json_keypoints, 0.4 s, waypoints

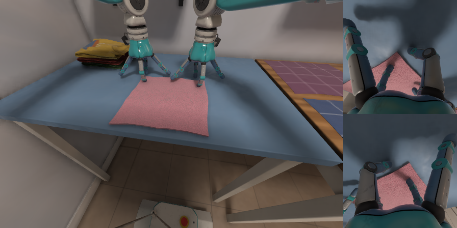R 557 -24 814, 1 1 -100, -98 -19 -1, 47, tips 0 -31 123, 94 0 111, 0 30 123, -92 0 112. L 561 177 813, 0 -1 -100, 98 19 0, 46, tips 0 30 123, 95 0 110, 0 -30 122, -92 0 112. Base. Head 9 46. Camera 156 12 1031, 69 10 -72, 15 -99 0
{"right": {"points": [555.4, -25.0, 934.4, 589.6, -17.9, 814.8, 523.8, -30.9, 814.1], "thumb": [0.0, -30.5, 123.0], "index": [93.9, 0.0, 110.7], "middle": [0.0, 30.0, 122.6], "ring": [-91.8, 0.0, 112.4]}, "left": {"points": [560.6, 178.0, 933.2, 593.5, 183.4, 813.3, 528.2, 170.7, 813.2], "thumb": [0.0, 29.9, 122.9], "index": [94.6, 0.0, 110.0], "middle": [0.0, -30.0, 122.3], "ring": [-92.0, 0.0, 112.2]}, "base": [0.0, 0.0, 0.000], "head": [0.151, 0.801]}

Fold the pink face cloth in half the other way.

{"right": {"points": [551.5, -26.5, 932.0, 579.9, -20.5, 812.4, 526.4, -31.0, 811.6], "thumb": [0.0, -22.2, 123.1], "index": [96.7, 0.0, 108.0], "middle": [0.0, 23.8, 122.9], "ring": [-95.0, 0.0, 109.2]}, "left": {"points": [556.2, 177.8, 930.0, 584.5, 182.4, 810.1, 529.0, 171.6, 809.9], "thumb": [0.0, 23.3, 122.9], "index": [96.6, 0.0, 108.1], "middle": [0.0, -24.9, 123.4], "ring": [-96.0, 0.0, 108.3]}}
